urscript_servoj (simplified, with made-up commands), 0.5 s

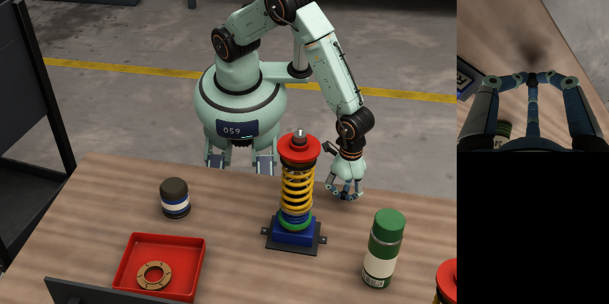R joints -40 36 100 -12 36 -51, 362 329 44, 0 0 -100, -17 99 0, 14, tips 0 -16 144, 12 7 144, -13 8 144. Torso joints 166. Base. Camera 1410 129 1097, -75 -9 -65, -8 100 -4
servoj([-0.6931, 0.6268, 1.7540, -0.2112, 0.6265, -0.8828])
rq_move(229)
set_thumb([0.000, -0.016, 0.144])
set_index([0.012, 0.007, 0.144])
set_middle([-0.013, 0.008, 0.144])
set_torso([0.166])
set_base([0.000, 0.000, 0.0000])

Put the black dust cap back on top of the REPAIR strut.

servoj([-0.6862, 0.4281, 1.7176, -0.1544, 0.8591, -0.8935])
rq_move(227)
set_thumb([0.000, 0.009, 0.128])
set_index([-0.017, -0.010, 0.120])
set_middle([0.017, -0.010, 0.119])
set_base([0.000, 0.000, -0.0001])
